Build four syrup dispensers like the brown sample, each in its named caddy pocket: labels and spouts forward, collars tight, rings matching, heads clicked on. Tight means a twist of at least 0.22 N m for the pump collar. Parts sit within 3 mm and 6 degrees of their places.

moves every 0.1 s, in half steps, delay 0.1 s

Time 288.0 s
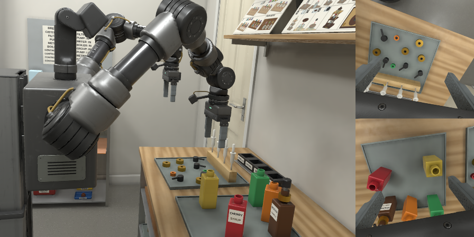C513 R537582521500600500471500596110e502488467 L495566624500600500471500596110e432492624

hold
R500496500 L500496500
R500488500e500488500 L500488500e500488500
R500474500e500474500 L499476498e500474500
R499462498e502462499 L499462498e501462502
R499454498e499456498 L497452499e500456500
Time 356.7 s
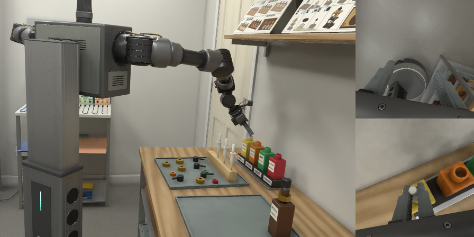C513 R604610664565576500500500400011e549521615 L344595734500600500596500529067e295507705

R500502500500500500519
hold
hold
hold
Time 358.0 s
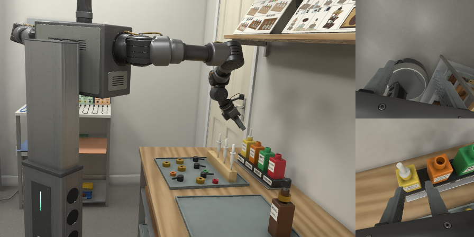C513 R586601654563576512519500402036e557511598 L344595734500600500596500529067e295507705

R382500435500460500500
R398500444498468501500
R421500455498476501500
R455500475500486500500
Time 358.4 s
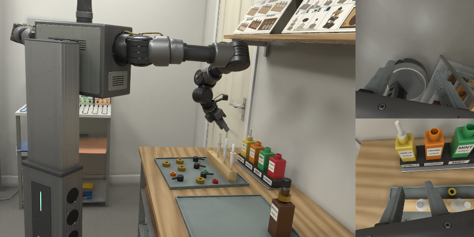C513 R563601642558576528544500410036e560512587 L344595734500600500596500528067e295507705

R483502489
hold
hold
R511518507
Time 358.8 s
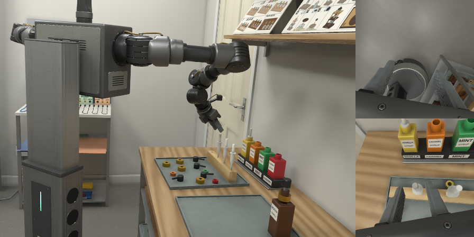C513 R557601638556576532550500413036e560512586 L344595734500600500596500529067e295507705

R521536512
R521548512
R514546510
R506538504501498502500
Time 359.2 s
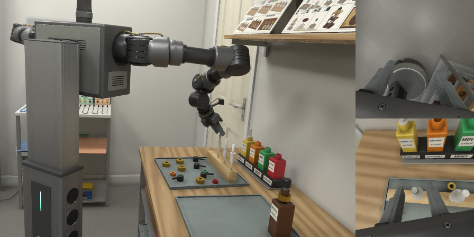C513 R561607640556576532549500413036e560516584 L344595734500600500596500529067e295507705

R501528502
R499514498
R499504498500500500500
R500500500
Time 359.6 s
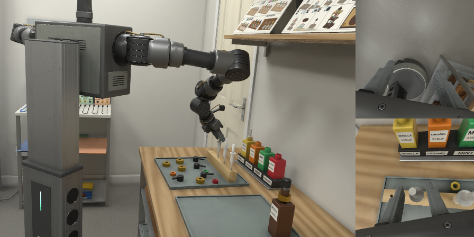C513 R561613641556577532550500413036e560520582 L344595734500600500596500528067e295507705

R499500503500500500464
R500500500
hold
hold
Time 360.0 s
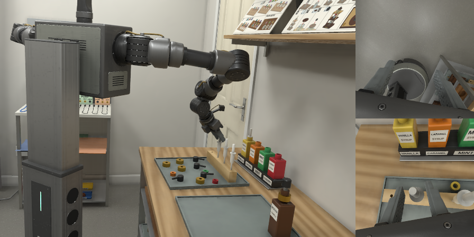C513 R561614641556577532550500413035e560520582 L344595734500600500596500529067e295507705

hold
hold
hold
hold
R500468500
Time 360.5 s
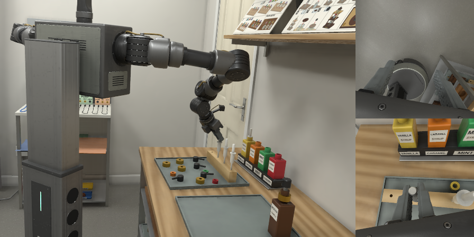C513 R561613641556577532550500413011e560520582 L344595734500600500596500529067e295507705

R500434500
R500410500
R504404499
R520402502500506500500
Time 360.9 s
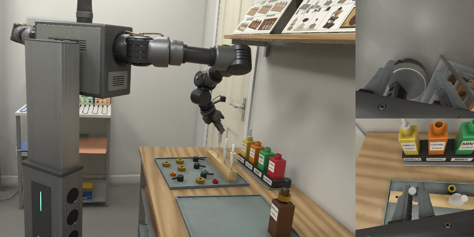C513 R561600641555577533550501414011e561514581 L344595734500600500596500529067e295507705

R539408501498514501500e497430497
R571424503497524499500e496438499
R600444501499532498500e497458491
R617464502500536500500e498478494
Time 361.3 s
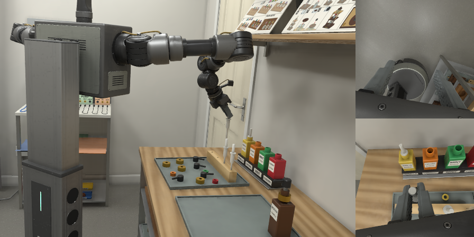C513 R572583641559577525540500408011e561502579 L344595734500600500596500529067e295506705

R621472503500538500500
R621478503500538500500
R617480502499536498500
R596482503501530497500
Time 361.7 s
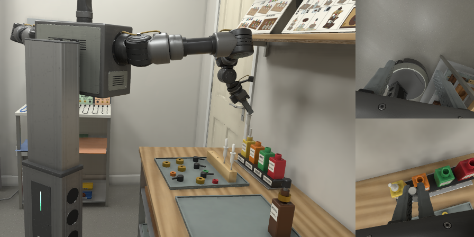C513 R597577641563577508514500401011e560499580 L344595734500600500596500529067e295506705

R571486503501522497500 L500500500
R539492501499512498500
hold
hold
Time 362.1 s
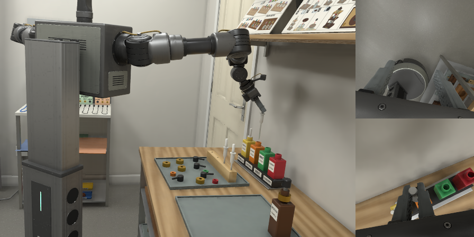C513 R609575642564577500500500400011e559499586 L344595734500600500596500529067e295506705

hold
R498528501
R498560501
R500590500e499538515 L500500500
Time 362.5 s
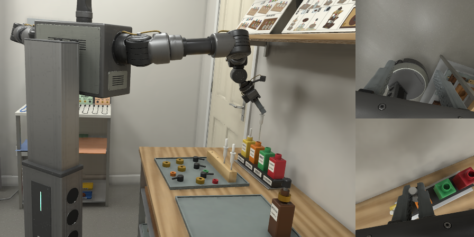C513 R609579642564577500500499400011e559500587 L344595734500600500596500528067e295506705

R500600500
R500590500
R499572498502500499500 L500500500
R497562499
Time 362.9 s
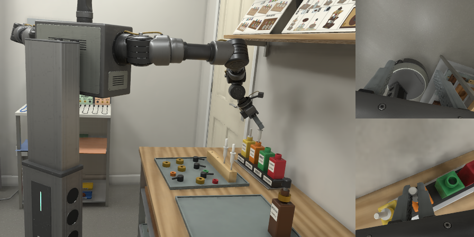C513 R610597642564577499500499400011e559509591 L344595734500600500596500528067e295506705

R497562499
R498550501
R500536500e498530501 L500500500
R499518498
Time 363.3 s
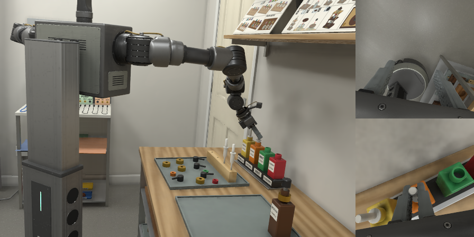C513 R609609642564576500500500400011e558517593 L344595734500600500596500529067e295506705

hold
R498502501
hold
hold
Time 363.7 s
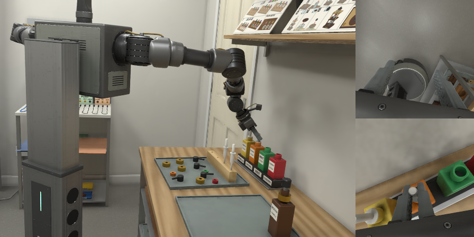C513 R609610642565576500500500400011e558519593 L344595734500600500596500528067e295507705

R500502500501500502519
hold
hold
hold
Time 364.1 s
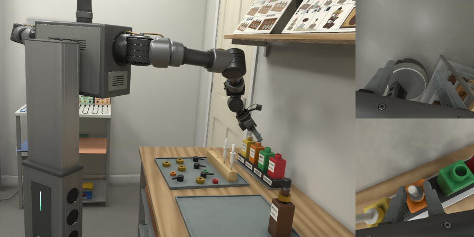C513 R609611642564577500500500400030e558519593 L344595734500600500596500529067e295507705

hold
hold
R490466495500496500500
R475440488500492500506
R440448466500480500500
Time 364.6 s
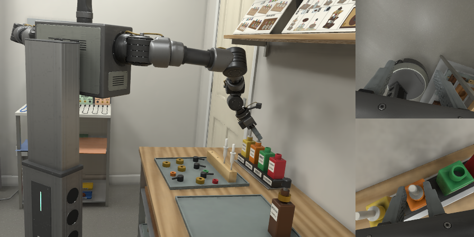C513 R609609642564577501501500400030e559518592 L344595734500600500596500529067e295507705

R404476449498470501500
R384492439498462501500
R378498441500460500500
R378502441500460500500e500500413
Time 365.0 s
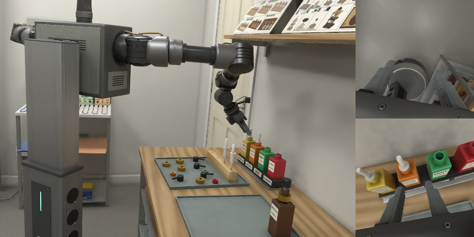C513 R588601632562577515523500403036e562513574 L344595734500600500596500529067e295507705

R380502442500462500500e495506419
R399500452500468500500e494518428
R423500461500476500500e494520439 L500500500
R457500479500486500500e495512466 L500500500
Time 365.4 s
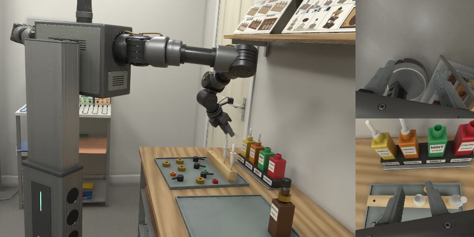C513 R566601621557576530546500411036e561514558 L344595734500600500596500529067e295507705

R485500493
hold
L501500502
hold
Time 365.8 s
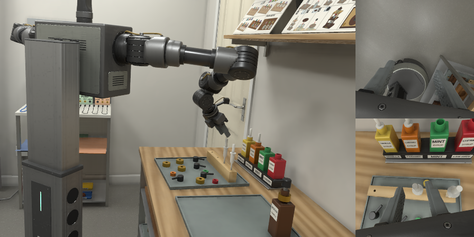C513 R563601619556576532550500413036e561516553 L344595734500600500596500529067e295507705

hold
R510520505
R520538514
R521546512 L500500500
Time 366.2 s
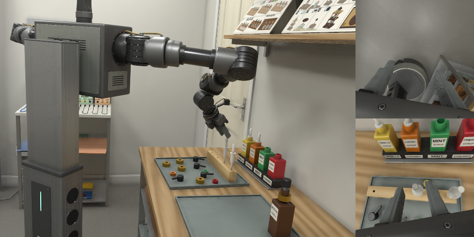C513 R564604620556576532549500413036e560516553 L344595734500600500596500529067e295506705

R513544508
R505536502
R501526502
R500514500
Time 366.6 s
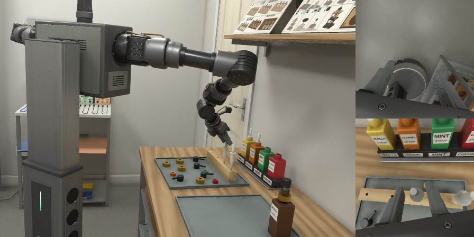C513 R566612621556576532549500413036e560520553 L344595734500600500596500528067e295507705

hold
R500500500
R500500500501500502464
hold
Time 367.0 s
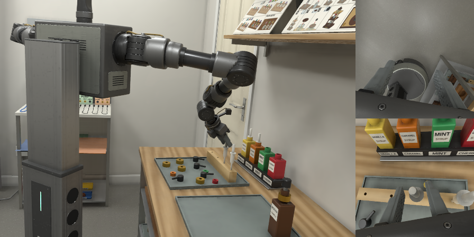C513 R566613621556576532550500413036e560521553 L344595734500600500596500529067e295507705

R500498500500500500500
hold
hold
hold
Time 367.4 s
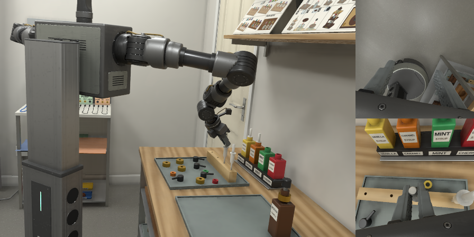C513 R566613621556577532550500413011e560521553 L344595734500600500596500529067e295507705

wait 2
R498468501
R498434501
R500410500
R504402501
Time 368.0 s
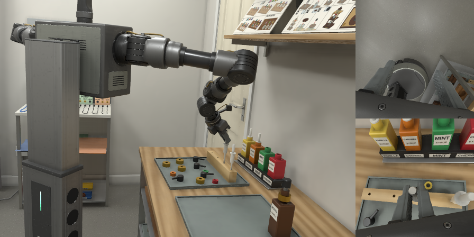C513 R566607621556577532550500413011e560519552 L344595734500600500596500528067e295507705

R521400499498504501500e501454497
R542408498498508501500
R574426500499512498500
R602446496499516498500 L502500499
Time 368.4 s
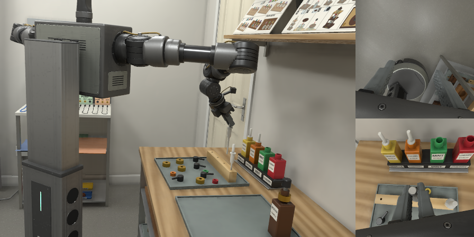C513 R570587622556577531548501412011e560511550 L344595734500600500596500529067e295507705

R619464495500518500500
R624474497500520500500
R624478497499520498500
R618478499499518498500
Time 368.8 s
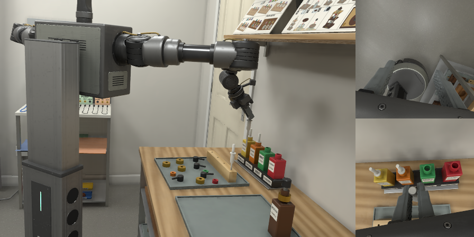C513 R593579621559577524537500407011e559509546 L344595734500600500596500529067e295507705

R601482499501514497500
R574486500501512497500
R540492499
R513496502
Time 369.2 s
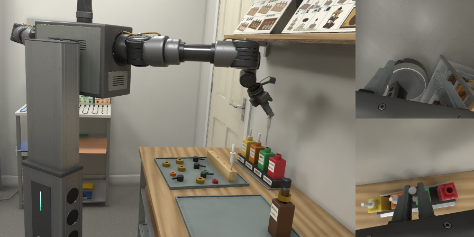C513 R614575621562577517526500404011e560508550 L344595734500600500596500528067e295507705

hold
hold
hold
hold
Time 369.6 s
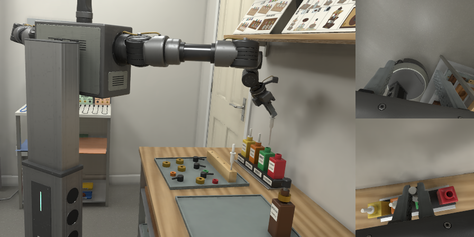C513 R615575621562577516525500403011e560508551 L344595734500600500596500529067e295507705

R500528500e501502504
R499558498e503506508
R500586500
R500600500 L500500500
